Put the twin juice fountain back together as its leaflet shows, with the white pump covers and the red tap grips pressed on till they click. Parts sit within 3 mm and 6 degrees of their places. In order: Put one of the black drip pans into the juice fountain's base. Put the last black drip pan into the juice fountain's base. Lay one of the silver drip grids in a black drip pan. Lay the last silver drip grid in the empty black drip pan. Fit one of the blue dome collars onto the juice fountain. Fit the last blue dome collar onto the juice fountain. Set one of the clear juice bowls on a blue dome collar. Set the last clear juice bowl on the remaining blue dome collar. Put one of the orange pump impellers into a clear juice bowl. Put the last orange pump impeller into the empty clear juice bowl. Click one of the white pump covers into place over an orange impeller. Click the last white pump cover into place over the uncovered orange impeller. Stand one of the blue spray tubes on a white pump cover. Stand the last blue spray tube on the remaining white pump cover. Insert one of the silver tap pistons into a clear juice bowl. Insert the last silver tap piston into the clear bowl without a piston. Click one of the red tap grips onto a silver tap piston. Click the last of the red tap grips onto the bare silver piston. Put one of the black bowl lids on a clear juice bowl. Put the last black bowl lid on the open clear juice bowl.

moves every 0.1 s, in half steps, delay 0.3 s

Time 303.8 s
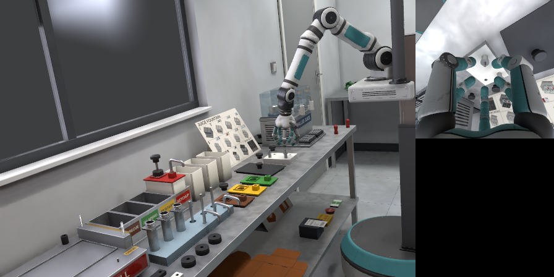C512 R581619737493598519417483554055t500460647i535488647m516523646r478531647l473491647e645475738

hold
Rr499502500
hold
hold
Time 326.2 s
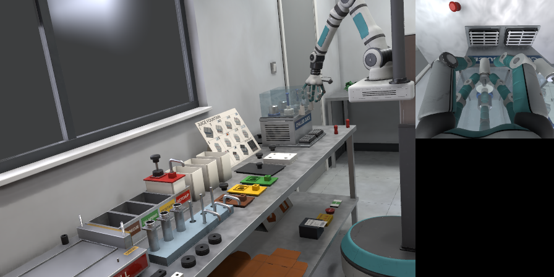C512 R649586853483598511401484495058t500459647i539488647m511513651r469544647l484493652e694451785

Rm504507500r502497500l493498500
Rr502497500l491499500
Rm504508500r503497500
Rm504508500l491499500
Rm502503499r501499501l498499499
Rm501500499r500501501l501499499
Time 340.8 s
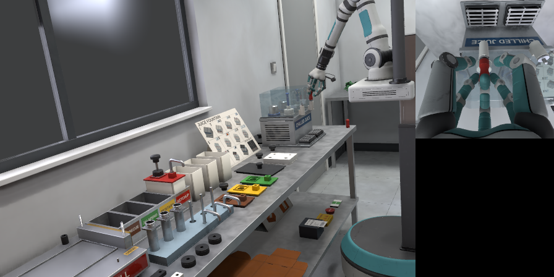C512 R649576853462590522407463492031t500459647i539488647m511512652r507490626l484493651e702446775

R502514498r499501501
R500508498r498501503
R500500500r497502504
R500498500r496502505
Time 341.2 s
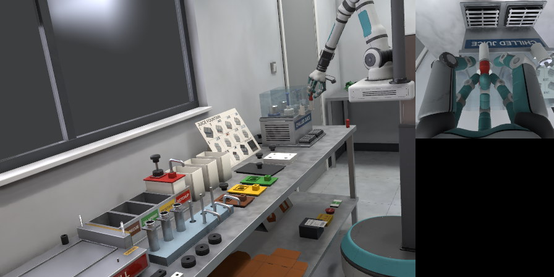C512 R649578853462590523408463492031t500459647i539488647m511513651r508490625l485494651e701447777

hold
Rr495502505
hold
Rm504505500r500501499l493498500
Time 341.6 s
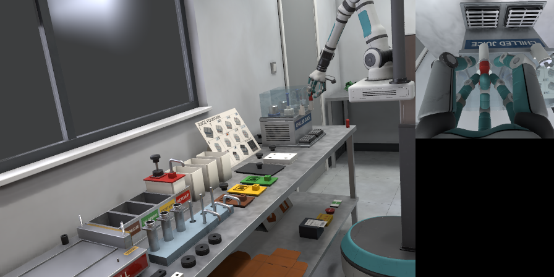C512 R649578853462590522407463492031t500459647i539488647m510513652r507490626l484494651e701447776

Rm505507501l492498501
Rr501502498l492498500
Rm505507500r501502500l492498500
Rm502503499r501502502l497499499
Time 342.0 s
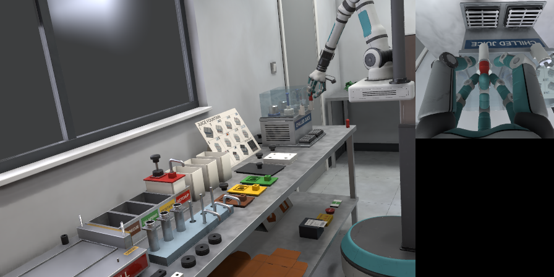C512 R649578853462590522407463492031t500459647i539488647m510513651r507490627l483494651e701447776

Rm500501499r500501503l500500499
Rr499500504
Rr498499504
Rr497499503
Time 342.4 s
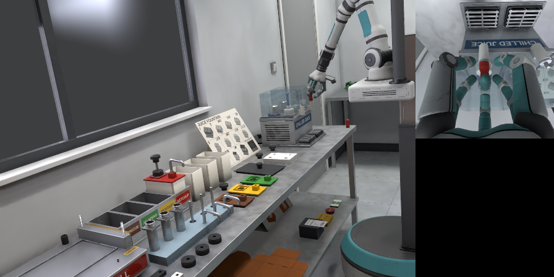C512 R649578853462590522407463492036t500459647i539488647m516520651r508491625l475492651e701447776

Rr497499502
Rr498499500
Rr499500498
Rr500502498
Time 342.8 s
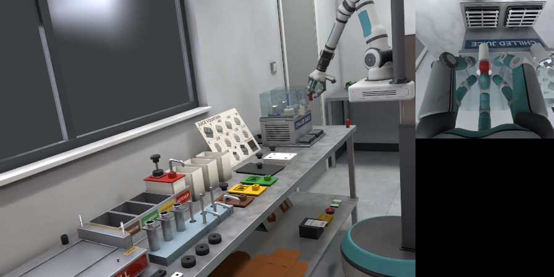C512 R649578853462590522407463492037t500459647i539488647m515520651r507490628l476492650e701447776

R502496500r500504499
R502478500r501505499
R502458500m500500499r501502500l500500499
R504440500m502503498r501499500l499500498
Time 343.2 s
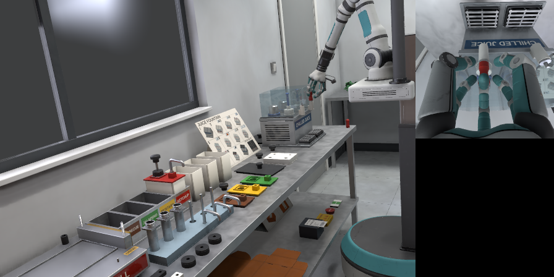C512 R649578853462590522407463492037t500459647i539488647m515520651r506489626l476492650e701447776

R508434504498504498500m503505499l497499498
R522452511496512498500m503504498l497499498
R537480523494522496500m501501498
R553516533490536494500m500499497r500499500l499500499
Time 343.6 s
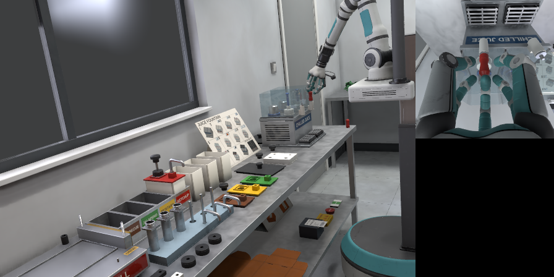C512 R649570853462590522407463492035t500459647i539488647m515520650r507493626l476492649e704445770

R565544540488548492500
R573562544488554490500m500500499
R575568544490558490500
R575574542494560490500
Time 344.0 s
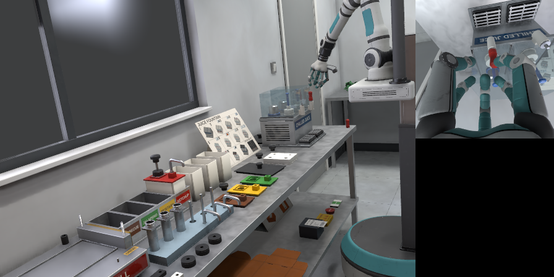C512 R656566857469592524407466510038t500459647i539488647m517523648r507491626l473491647e705445769

R573574542498560492500
R569572540500556492500
R563568536502554492500
R559562534504550494500
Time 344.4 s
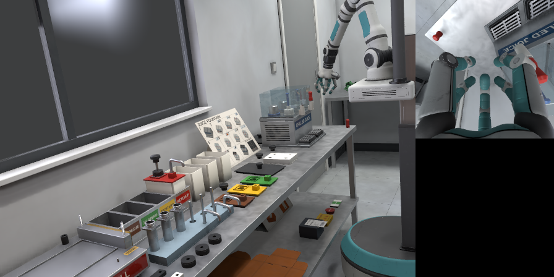C512 R673580867486596526418474550038t500459647i539488647m517523647r507490626l473492647e703449782

R555558532506546494500
R555556532506546494500
R553556531508544496500
R551554529510542496500
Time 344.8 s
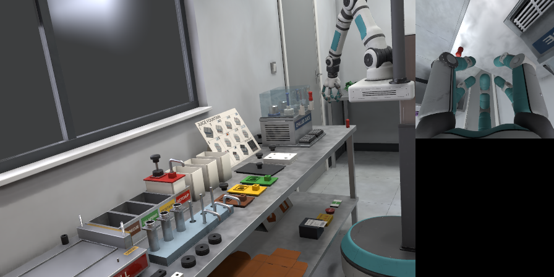C512 R687596876501596529443477579038t500459647i539488647m517523647r507490626l473491647e701455797

R551552529510542496500
R551554529510542496500
R553556531514542496500
R547548527514538496500
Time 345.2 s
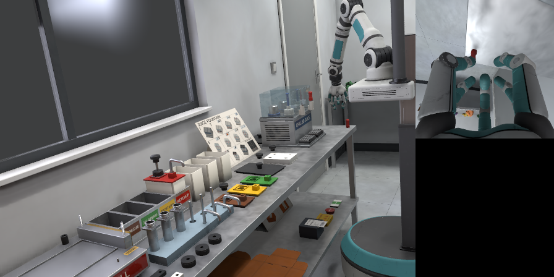C512 R699608883514594531471474592038t500459647i539488647m517523647r507490626l473491647e701464809

R533534519510528498500
R518518509506516498500
hold
hold
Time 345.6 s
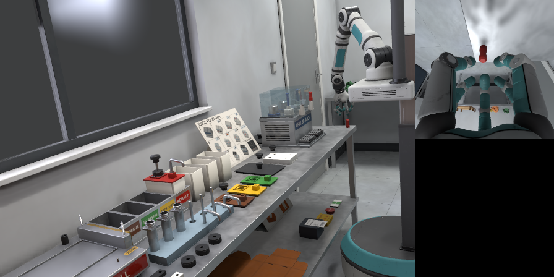C512 R710620889526591532499467594038t500459647i539488647m517523647r507490626l473492647e701474819

hold
hold
hold
hold
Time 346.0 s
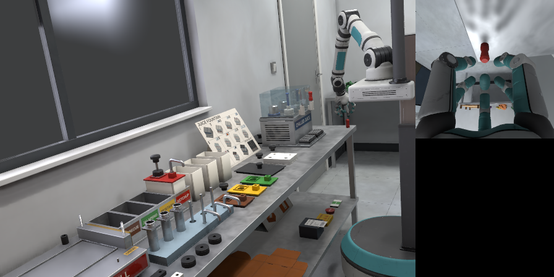C512 R713622891530590532506465593038t500459647i539488647m517523647r507490626l473492647e701477822

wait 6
R500516496
R500536496
R500552498
R500556498
R502548498
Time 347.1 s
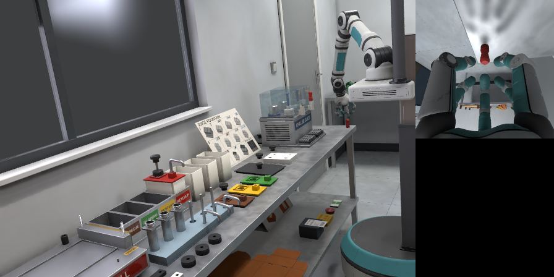C512 R713625890530590532506465593038t500459647i539488647m517523647r507490626l473492647e701478822

R502532498
R500514498
hold
hold
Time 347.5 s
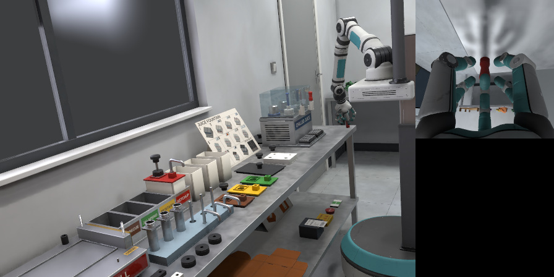C512 R713636891530590532506465594038t500459647i539488647m517523647r507490626l473492647e700486828

hold
Rm495493501l508503501
hold
Rm495493501l508502501
R502498498m495493500l508502500
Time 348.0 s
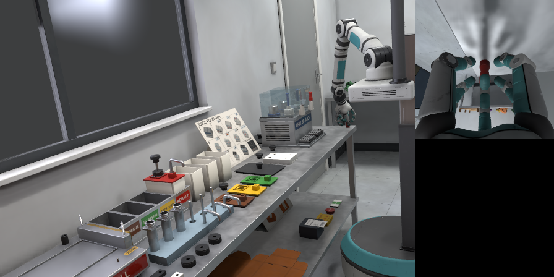C512 R713638891530590532506465593038t500459647i539488647m517523647r507490626l473492647e700488829

Rm495493500l509502500
Rm495493499l509503498
Rm494493499l509504498
Rm494494499l511505496
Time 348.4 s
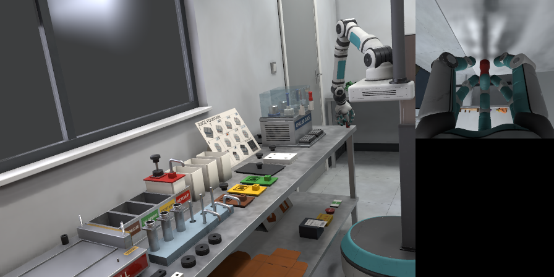C512 R713637891530590532506465593032t500459647i539488647m512515648r507490626l482494649e700488829

Rm492493498l512505496
hold
Rm491492496l510505496
Rl510505495
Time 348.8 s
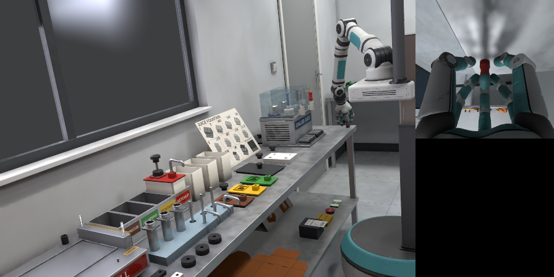C512 R713637891530590532506465593032t500459647i539488647m511514651r507490626l484494650e700488829

R500498498
R500480498
R500458498
R496436492500496500500
R486426484496490500500
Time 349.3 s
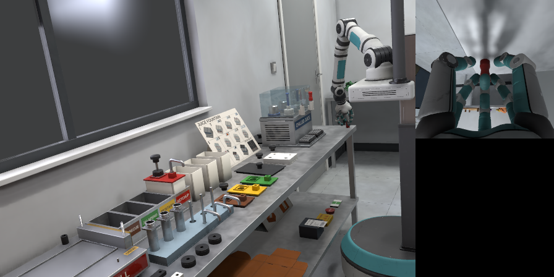C512 R713637890530590532506465593032t500459647i539488647m511514652r507490626l484494651e700488829

R465426469492478502500
R447430455490468502500
R436428446488460502500
R430428440488456504500
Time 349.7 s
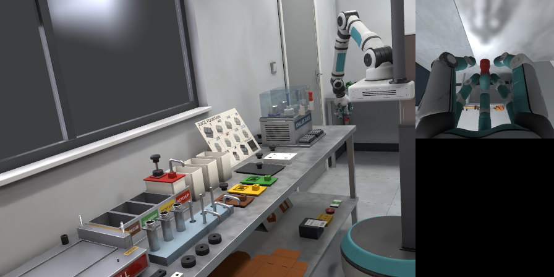C512 R710623889527591532500466594032t500459647i539488647m511515652r507490626l485494651e701478822

R430428440490454504500
R430430440490454504500
R430430440492454504500
R428430438494454504500
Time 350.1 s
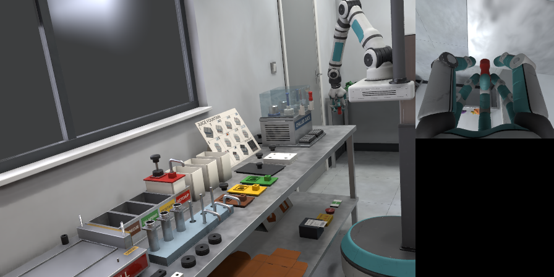C512 R695608877516594532472473592032t500459647i539488647m511514652r507490626l485494651e699464808

R426432436494452504500
R424436436496452506500
R422440436498452506500
R420442434498452506500
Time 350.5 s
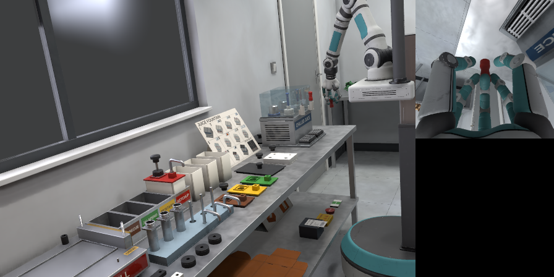C512 R680592864503595530443476579032t500459647i539488647m511514652r507490626l485494651e699452790

R418444432500452506500
R418446432502452506500
R418452430504452506500
R416454430506452508500
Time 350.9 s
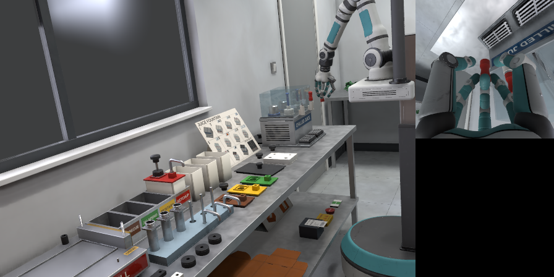C512 R662579850489595528420474554032t500459647i539488647m511515652r507490626l485494651e702446773

R416456430508454508500
R418458432508454508500
R428464442508460506500
R443476456508470506500
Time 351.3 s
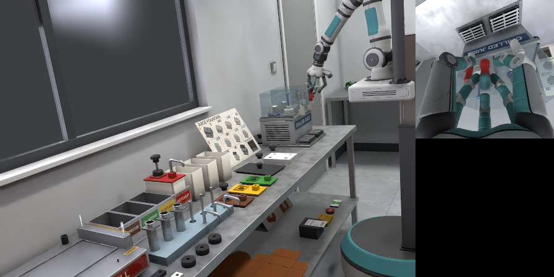C512 R643569835475593527407469521032t500459647i539488647m511515652r507490626l485494651e706444760

R463500471504480504500
R482526485502488502500
R492538494
R498538498
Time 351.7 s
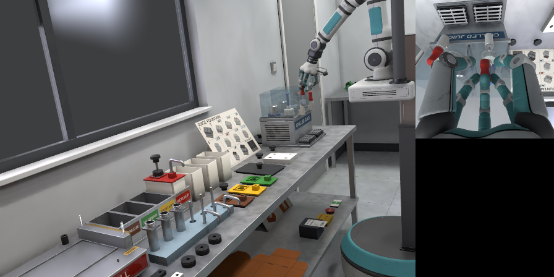C512 R628563822465590525406465493032t500459647i539488647m511515652r507490626l485494651e710443754

R502524500
R504508500
R504500500500500502500
R502498500
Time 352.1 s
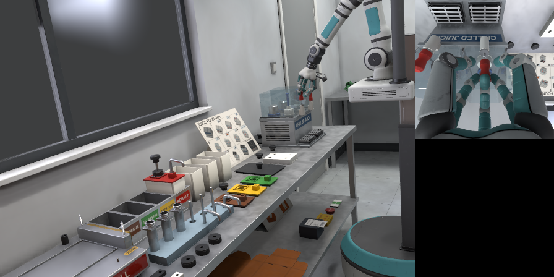C512 R627571822464590524407465491032t500459647i539488647m511515652r507490626l485494651e706443758

hold
hold
hold
hold
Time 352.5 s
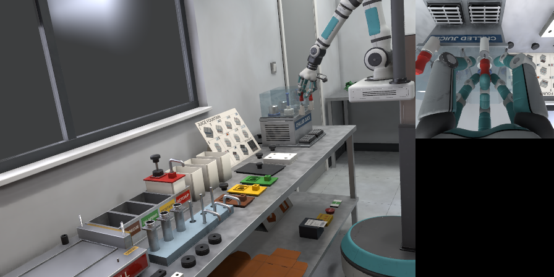C512 R627571822463590524407464491032t500459647i539488647m511515652r507490626l485494651e705444759

hold
hold
hold
R502500502
R502500504
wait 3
R504500500
R506504500498500500500
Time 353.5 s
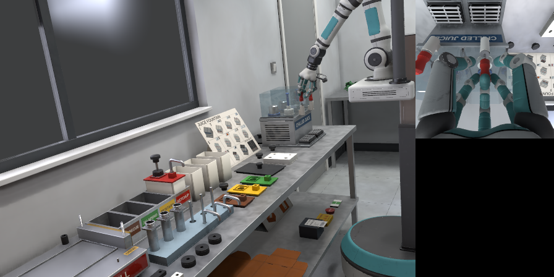C512 R627571822463590524407465491032t500459647i539488647m511515652r507490626l485494651e705444759

R506508500
R504508502498500498500
R502504504
R498502504
R498502504
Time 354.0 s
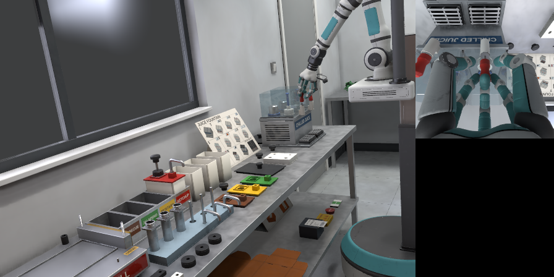C512 R628572822464590524407465491032t500459647i539488647m511515652r507490626l485494651e704444759

R500504502
R504506500
R504508498
R504508498
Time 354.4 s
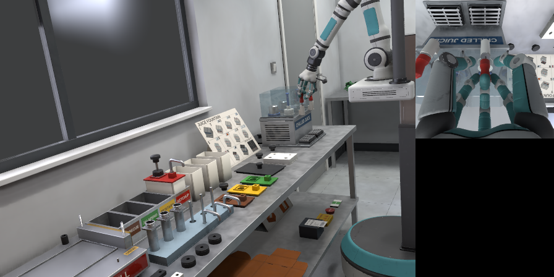C512 R627573823464591523407465492032t500459647i539488647m511515652r507490626l485494651e703444761

R502506500
hold
hold
R502504500
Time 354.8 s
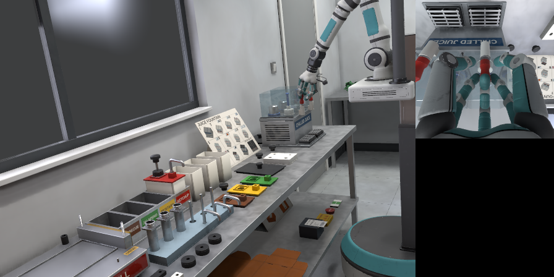C512 R628575822464591523407465492032t500459647i539488647m511515652r507490626l485494651e702444761

R504510500
R504514500
R502514500
R502516500
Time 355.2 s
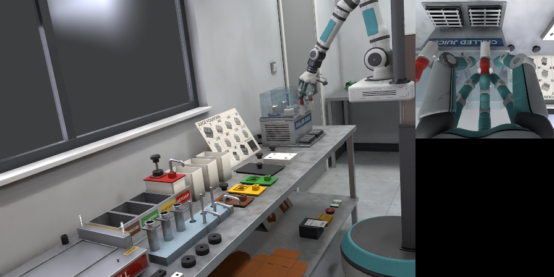C512 R627576822464590523407465492032t500459647i539488647m511515652r507490626l485494651e701444762

R504516500r499501502
R504508500r498502504
R502500500r496504507
R502498500m493490495r495505508
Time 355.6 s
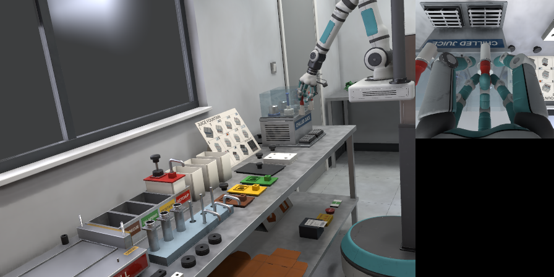C512 R627578822464590524407465491033t500459647i539488647m510515652r508489624l485495650e700445764

Rr494506509
hold
hold
Rm506506500r499501499l492497500
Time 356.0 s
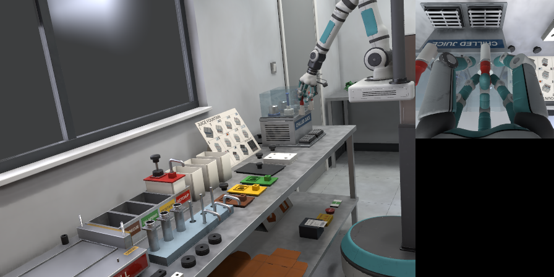C512 R628578822464590523407465492032t500459647i539488647m510516652r508490626l485495651e700445763

Rm507506501
Rm507505500r499502498l492496500
Rm506506500r499502499l492497500
Rm501502498r499502500l496498499
Rm498500498r500501503l498500499
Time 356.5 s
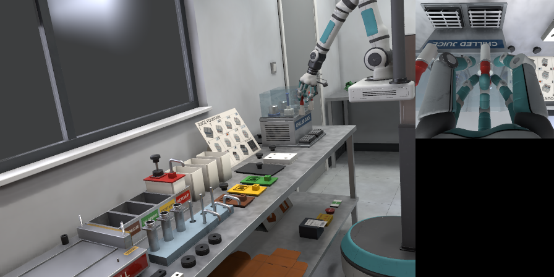C512 R628578822464590523407465492036t500459647i539488647m514520653r507490625l479494650e700445763

Rr501500504
Rr502497501
Rm499499500r502496501
Rr501497500
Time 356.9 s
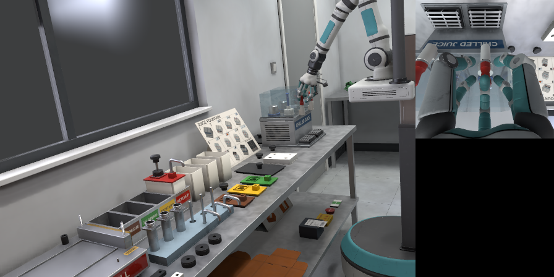C512 R628578822464590523407465492037t500459647i539488647m515522651r507491625l475492649e700445763

Rr499498500
Rr498500499
R502496500r496503500
R502476500r495506502
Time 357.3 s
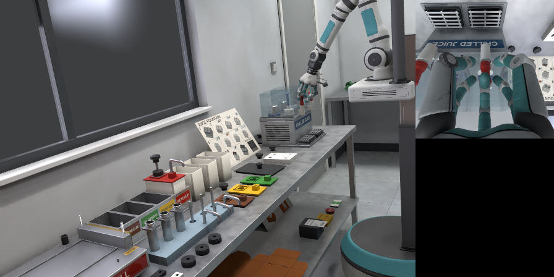C512 R628578822464590523407465492038t500459647i539488647m514521651r509488627l475492649e700445763

R500454500m501500499r498504500l500500499
R500438496m502502498r501501500l499499498
R500434490m504504499r502499499
R493452470498500498500m503503499r502498500
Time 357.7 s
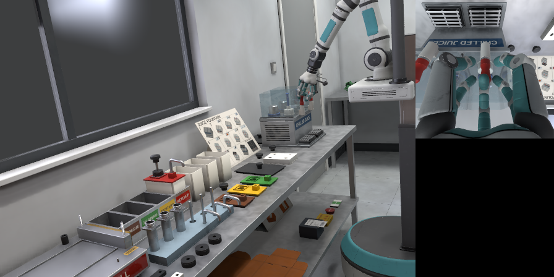C512 R627573822464590523407465492034t500459647i539488647m514521651r504492627l475492649e703444760

R483480448496498496500m501501498l499500499
R472506423496498494500r501499500l499500499
R465518401496498492500
R461524391494498492500
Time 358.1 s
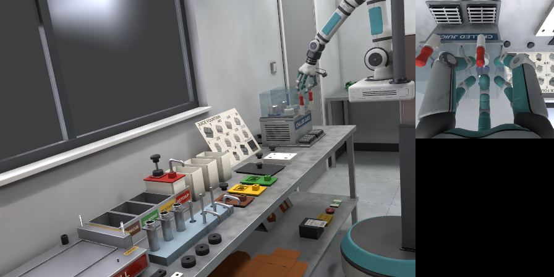C512 R626564817465591523406466492038t500459647i539488647m517524649r506491627l474491647e710443754

R457530391494498490500
R449536395494498490500
R439540400492498492500
R433548408492498492500
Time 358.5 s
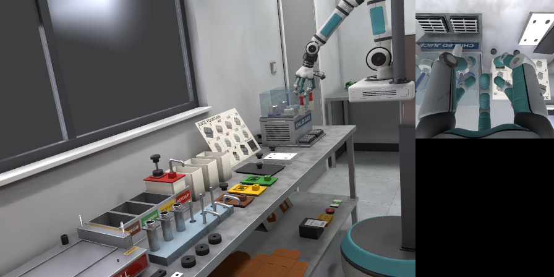C512 R618568796471594519404472492038t500459647i539488647m516523647r507490626l473491647e709443754

R428552414492498490500
R424554420492498490500
R422556424492498492500
R420558428492498492500
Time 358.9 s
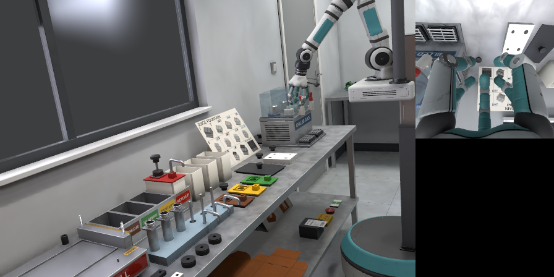C512 R605577775477596516403479491038t500459647i539488647m516523647r507490626l473491647e694445756

R418560432492498492500
R416562434494498492500
R416562436494498492500
R416560434492498492500
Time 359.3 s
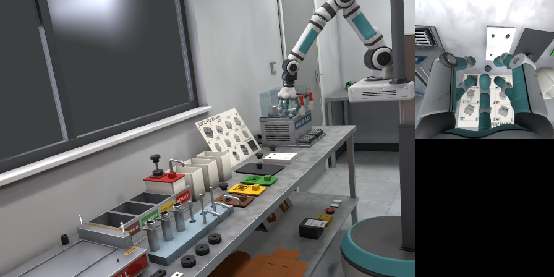C512 R587590758485598511401486491038t500459647i539488647m516523647r507490626l473491647e670453753

R416560434492498492500
R416560436494498494500
R416558436494498494500
R420556438492498494500
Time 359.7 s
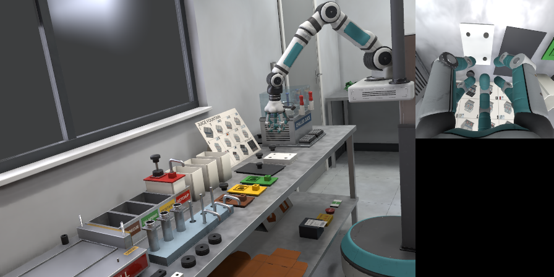C512 R569604743492599506401493491038t500459647i539488647m516523647r507490626l473491647e650468747

R428552442494498494500
R447540457496500496500
R465526473496500498500
R484510488
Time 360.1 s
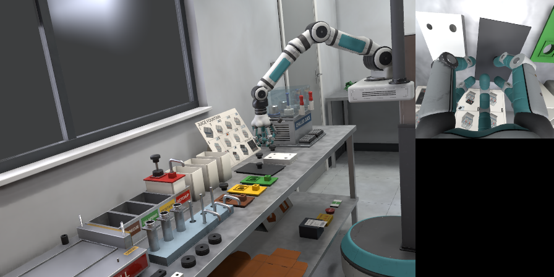C512 R551617729498600502401498489038t500459647i539488647m516523647r507490626l473491647e634490741

hold
hold
hold
hold
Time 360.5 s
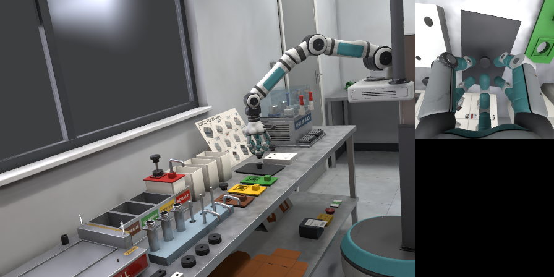C512 R544622724500600501401500489038t500459647i539488647m516523647r507490626l473491647e629504738

hold
hold
R502496502
hold
R502496500
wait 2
Rt500506500i494502500m504505499r494508510l494498500
Rr492510510
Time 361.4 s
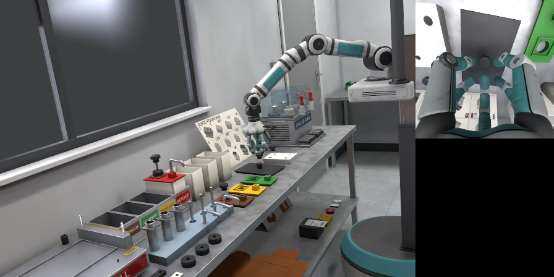C512 R544622724500600500401500489038t500459647i539488647m516523647r507490626l473491647e629503738

Rr493510508
Rm502502500r494509505
Rr493510505
Rr493510506
Rr492510505
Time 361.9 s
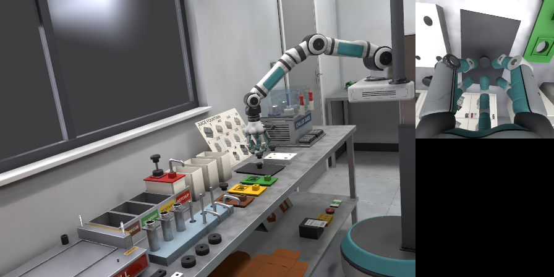C512 R544622724500600500401500489031t500465647i534489647m520527646r501498635l468490647e629503738

Rr492511505
Rr492511504
Rr492511504
Rr492511503
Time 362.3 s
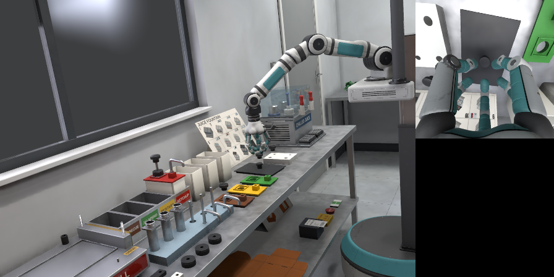C512 R544622724500600500401500489038t500465647i533490647m520528646r493509641l467489647e629503738

Rr493510502
hold
hold
hold
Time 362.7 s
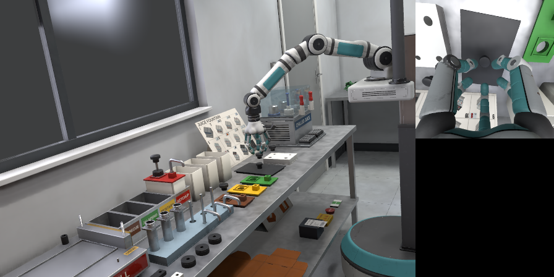C512 R544622724500600500401500489048t500465647i533490647m520528646r484521645l467489647e629503738

hold
R504518502
R504540502
R502560500
